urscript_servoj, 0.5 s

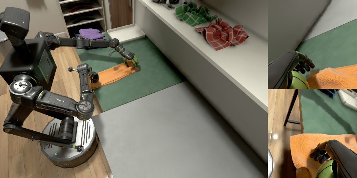R joints 71 15 -87 116 61 -72 25, 311 78 834, -5 -17 -98, 26 95 -18, 51, tips 15 14 124, 21 79 125, 4 80 125, -13 80 121, -28 81 109. L joints 44 41 -38 80 69 -48 -18, 625 238 837, 24 -16 -96, -80 53 -29, 56, tips 15 -11 124, 21 -82 125, 4 -82 125, -13 -83 122, -27 -85 109. Torso joints 365. Base. Camera 541 -831 1803, 6 65 -76, 100 -10 0
servoj([1.2317, 0.2686, -1.5169, 2.0215, 1.0667, -1.2493, 0.4432]) # right
rq_move(120) # right
set_thumb([0.015, 0.014, 0.124]) # right
set_index([0.021, 0.079, 0.125]) # right
set_middle([0.004, 0.080, 0.125]) # right
set_ring([-0.013, 0.080, 0.121]) # right
set_little([-0.028, 0.081, 0.109]) # right
servoj([0.7737, 0.7233, -0.6549, 1.3971, 1.2105, -0.8336, -0.3176]) # left
rq_move(106) # left
set_thumb([0.015, -0.011, 0.124]) # left
set_index([0.021, -0.082, 0.125]) # left
set_middle([0.004, -0.082, 0.125]) # left
set_ring([-0.013, -0.083, 0.122]) # left
set_little([-0.027, -0.085, 0.109]) # left
set_torso([0.365])
set_base([0.000, 0.000, 0.0000])

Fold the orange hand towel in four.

servoj([1.2328, 0.2456, -1.5316, 1.9955, 1.0676, -1.2722, 0.4503]) # right
set_index([0.021, 0.080, 0.125]) # right
set_ring([-0.012, 0.079, 0.122]) # right
servoj([0.7477, 0.7184, -0.6495, 1.3966, 1.1943, -0.7933, -0.3096]) # left
set_thumb([0.015, -0.011, 0.125]) # left
set_ring([-0.012, -0.083, 0.122]) # left
set_little([-0.027, -0.084, 0.110]) # left
set_base([0.000, 0.000, 0.0001])
